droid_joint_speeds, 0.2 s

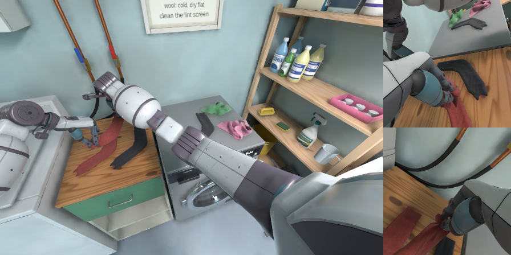R joints 72 -1 -35 59 10 -78 33, 940 42 994, -1 0 -100, 100 -5 -1, 0, tips 21 46 154, 31 63 155, 6 62 154. L joints 62 37 -38 90 73 -77 -31, 757 171 998, 0 0 -100, -46 89 0, 0, tips 21 -46 154, 32 -63 155, 6 -61 153. Torso joints 530. Base. Head -26 43. Camera 150 -36 1512, 66 -32 -68, -44 -90 0

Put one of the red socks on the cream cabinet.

[0.21, -0.06, -0.53, -0.33, 0.27, 0.20, 0.38, 1.00, 0.000, 0.000, 0.000, 0.000, 0.000, 0.000, 0.000, 0.000, 0.000, -0.10, 0.15, 0.09, -0.13, 0.14, 0.04, -0.28, 1.00, 0.000, 0.000, 0.000, 0.000, 0.000, 0.000, 0.000, 0.000, 0.000, 0.000, 0.000, 0.000, 0.00, 0.00, 0.00]
